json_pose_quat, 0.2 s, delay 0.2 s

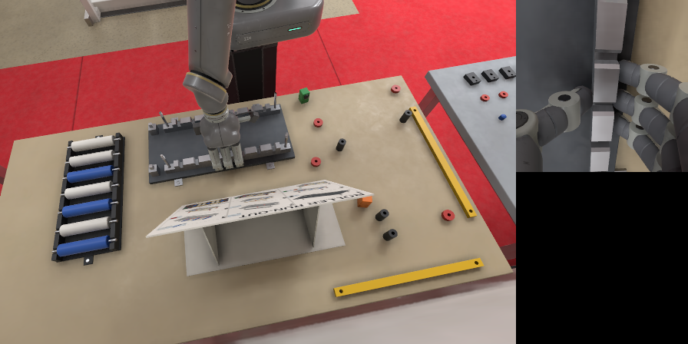R 351 -153 889, 9 0 -100, 99 -5 9, 16, tips 0 -20 175, 30 19 178, 0 19 177, -30 19 178. Base. Camera 769 -141 1594, -43 8 -90, 24 97 -3
{"arm": {"position": [0.351, -0.153, 0.889], "rotation": [0.031, 0.724, 0.688, 0.033], "gripper": 0.016, "thumb": [0.000, -0.020, 0.175], "index": [0.030, 0.019, 0.178], "middle": [0.000, 0.019, 0.177], "ring": [-0.030, 0.019, 0.178]}, "base": [0.000, 0.000, 0.000]}

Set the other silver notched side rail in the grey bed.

{"arm": {"position": [0.351, -0.153, 0.899], "rotation": [0.030, 0.724, 0.688, 0.033], "gripper": 0.029, "thumb": [0.000, -0.027, 0.175], "index": [0.030, 0.026, 0.178], "middle": [0.000, 0.026, 0.177], "ring": [-0.030, 0.026, 0.178]}}
